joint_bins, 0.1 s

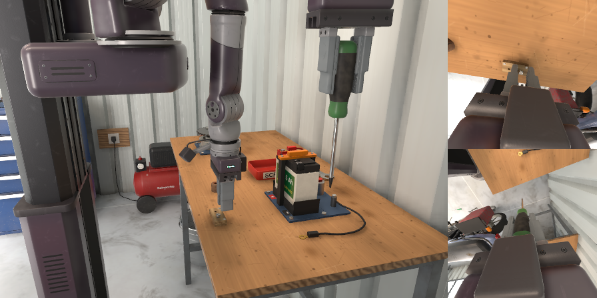R joints 30 -8 50 99 0 38 -112, 326 -343 345, 0 0 -100, 99 -15 0, 30. L joints -61 69 15 99 2 -4 58, 221 -95 51, 0 1 -100, 0 -100 -1, 21. Torso joints 887. Base. Camera 63 -733 395, 23 92 -31, 97 -24 -1

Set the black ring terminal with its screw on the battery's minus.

128 128 128 128 128 128 128 0 128 131 129 125 127 127 129 57 128 128 128 128
